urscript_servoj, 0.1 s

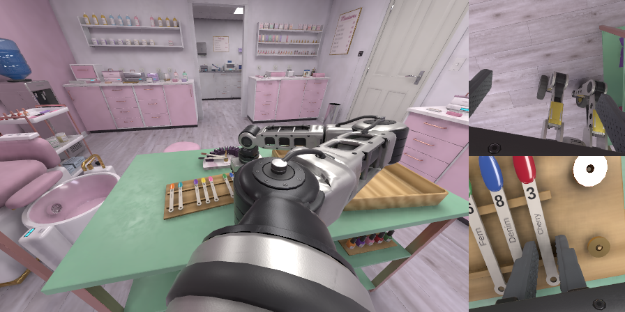R joints 89 136 -101 123 80 -75 47, 135 -544 27, 6 -9 -99, -85 -53 0, 20. L joints 147 38 -126 79 -50 103 -149, 439 260 354, 0 0 -100, 0 -100 0, 110. Torso joints 275. Base. Head -76 31. Camera 62 -87 431, 21 -83 -52, -97 -25 0
servoj([1.5514, 2.3652, -1.7637, 2.1387, 1.3937, -1.3142, 0.8158]) # right
rq_move(209) # right
servoj([2.5604, 0.6631, -2.1970, 1.3787, -0.8709, 1.7910, -2.5924]) # left
rq_move(0) # left
set_torso([0.275])
set_base([0.000, 0.000, 0.0000])
set_head([-1.3206, 0.5426])

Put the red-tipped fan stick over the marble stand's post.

rq_move(255) # right
set_base([0.000, 0.000, -0.0004])
set_head([-1.3178, 0.5420])
